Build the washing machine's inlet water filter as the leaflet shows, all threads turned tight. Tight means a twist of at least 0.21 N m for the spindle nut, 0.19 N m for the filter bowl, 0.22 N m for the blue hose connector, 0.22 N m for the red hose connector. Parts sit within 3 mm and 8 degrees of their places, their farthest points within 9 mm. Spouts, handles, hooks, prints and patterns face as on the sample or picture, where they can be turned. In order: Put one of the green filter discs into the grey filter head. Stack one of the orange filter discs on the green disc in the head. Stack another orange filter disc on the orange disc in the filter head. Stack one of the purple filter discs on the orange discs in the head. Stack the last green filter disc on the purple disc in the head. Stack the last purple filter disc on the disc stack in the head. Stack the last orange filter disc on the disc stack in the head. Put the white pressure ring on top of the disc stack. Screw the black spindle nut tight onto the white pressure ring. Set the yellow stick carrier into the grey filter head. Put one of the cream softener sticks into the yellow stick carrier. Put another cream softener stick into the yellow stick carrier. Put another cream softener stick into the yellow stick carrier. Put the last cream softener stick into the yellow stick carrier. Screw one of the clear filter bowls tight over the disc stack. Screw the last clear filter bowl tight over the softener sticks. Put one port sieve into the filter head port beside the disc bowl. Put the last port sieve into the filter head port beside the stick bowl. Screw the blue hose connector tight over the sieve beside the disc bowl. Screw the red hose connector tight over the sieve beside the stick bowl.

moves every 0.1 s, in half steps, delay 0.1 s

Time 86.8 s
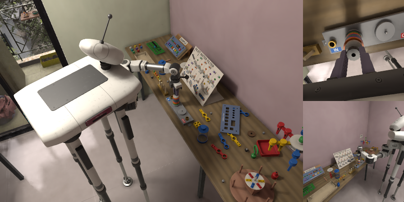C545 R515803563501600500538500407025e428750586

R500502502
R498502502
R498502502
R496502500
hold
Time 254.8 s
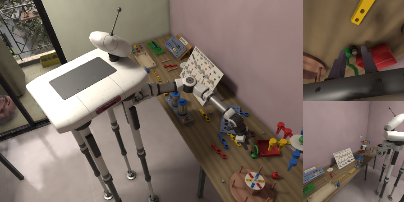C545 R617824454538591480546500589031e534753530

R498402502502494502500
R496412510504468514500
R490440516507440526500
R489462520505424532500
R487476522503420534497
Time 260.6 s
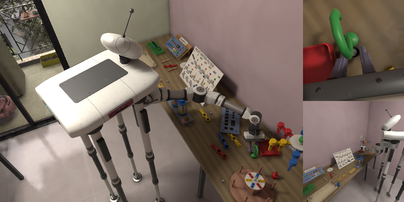C545 R625833449498591458400500505025e549765517

hold
hold
hold
hold
R500500500500500500495
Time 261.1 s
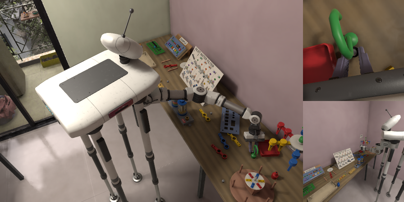C545 R625833449498591458400500506020e549765517

hold
R500500500500500500495
hold
R500502500500500500496
hold
R500502500500500500496
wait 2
R500492510500500500490
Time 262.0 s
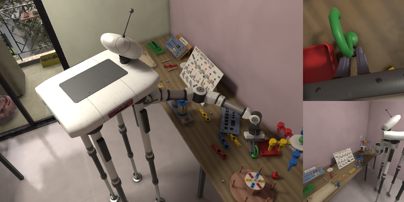C545 R625833449498591458400500506013e549765517

R501484520
R501476526
R501470528
R501458534
R499448540
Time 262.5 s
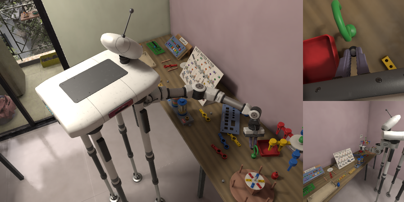C545 R625827455498591458400500506012e548762522

R497442544
R491442548500504500500
R469450555500518500500
R442458562500532502500
R412476564502548502500
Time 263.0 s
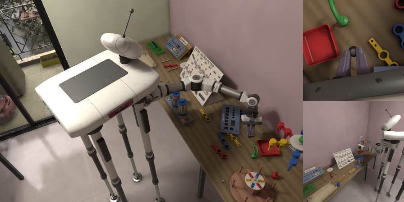C545 R621812468495591458401501514012e546755535

R392494563502562502500
R382502563500568502500
R380502563500570502500
R380502565502570504500
R380502565502568504500
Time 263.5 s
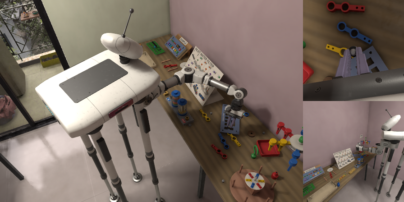C545 R591810486473591468425501566012e535754556

R382502565500568502500
R384502567500570502500
R384502567502570502500e449488551
R384502567502568502500e447476549
R386502569502568502500
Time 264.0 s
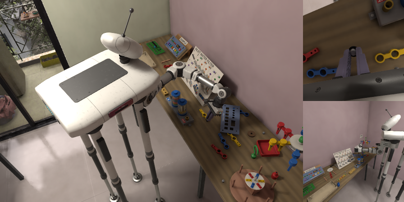C545 R560810504460591491479500598012e522753572

R388502569502568502500e441446544
R392506565502566502500e443422535
R403514558500560504500e445442529
R441530536500538502500e466490519
R478542513e494518504
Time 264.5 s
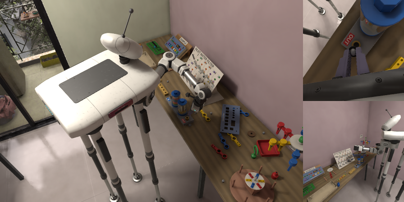C545 R532813521461591516536499593012e506740584

R498532500
hold
hold
hold
R500504502498502494500
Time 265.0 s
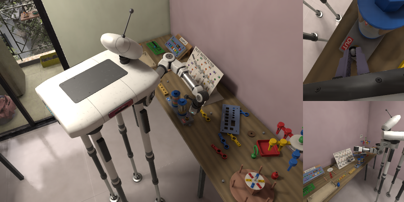C545 R531818521462591517538499592012e505742584

R500506504494502488500
R500508506492500486500
R500510504494500486500
R500514502496500490500
R500516500
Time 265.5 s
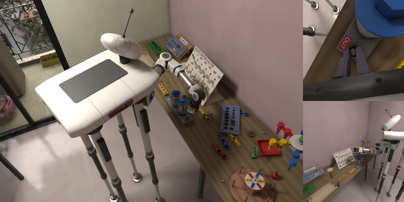C545 R531820522471595512539500592012e499743588

R500516500
R500516500
R500510500
hold
hold
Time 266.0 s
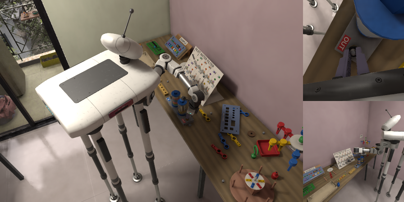C545 R531824522472595512539500592012e498745588

R500502502
R500502502502500500500
R500502500
hold
hold
R500500500500500498512
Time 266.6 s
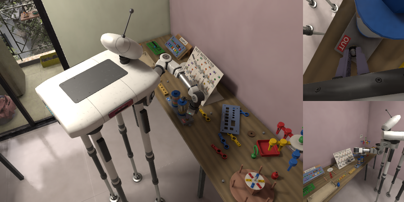C545 R531824522472595512539499592012e499745588

hold
hold
hold
hold
hold
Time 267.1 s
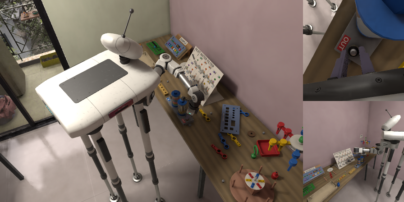C545 R531824522473595512539499592024e498745588

R500488500
R500464500
R500432500
R500402498
R500382500
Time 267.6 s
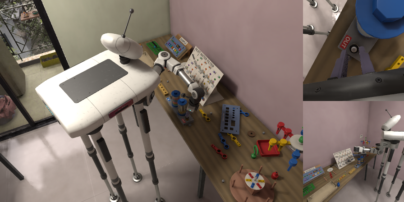C545 R531813522473595512539499592024e497741588

R498376500
R490384514500484500500
R477402541498456500500
R466438565498432498500
R458478579498418496500
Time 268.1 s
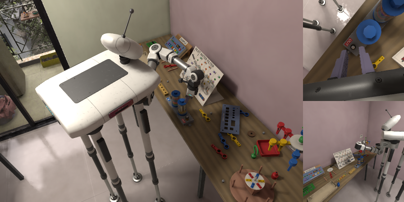C545 R528784528472596506518499598024e485725589

R456506585500410494500e350500516
R456516587502408494500e352502502
R456518589502410496503e360504490
R458520589502410496500e369502477
R460520591504410496500e379500469
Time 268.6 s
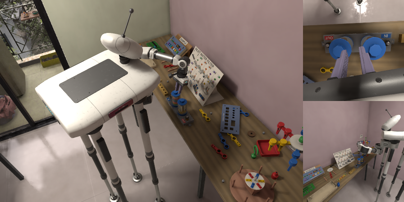C545 R516786551481597485439500579024e446725592

R460518591506412496500
R458518591506412498500
R458518593504410498500
R458518593506410498500
R458518593506410500500
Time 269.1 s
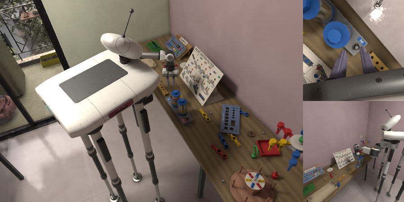C545 R505791576499598481400500505027e418726582

R458518593506412500503
R458518595506412500500e465484469
R456518595504410502500
R456518595504410504500
R456518595504410504500
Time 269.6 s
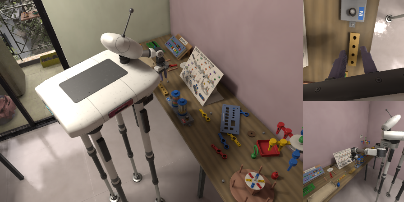C545 R494796602511599490430500428030e406723573

R456518595504410504500
R454518595504410504500
R454518593502410504500
R454518593500410504503
R452518593500410504500
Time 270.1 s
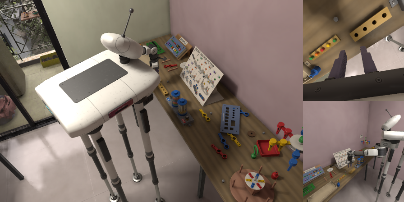C545 R481801628510600501508500400030e406721573

R454518593500410504500
R454518591498410504500
R454518589498410502500
R454518591498410502500
R454518591496410502500
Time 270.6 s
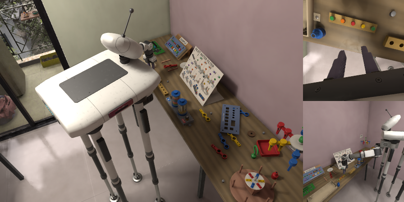C545 R468807653503600504581500441033e414723579

R456518589496410500500
R458524585496416500500
R464532577496424500500
R475540557498444500500
R491546526500474500500
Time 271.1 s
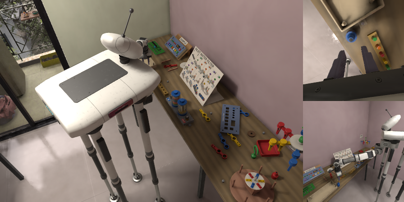C545 R457813676501600501599499515033e429735590

R500538504
R502520498
hold
R502500500500500500500
hold
R502506500
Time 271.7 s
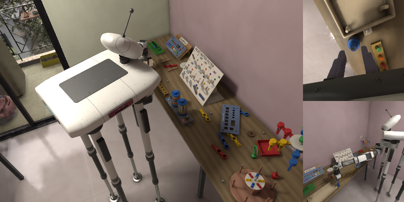C545 R456819677500600501598499521033e433741592

R500518500
R500526500498500500500
R502528498
R502520498
R500508500
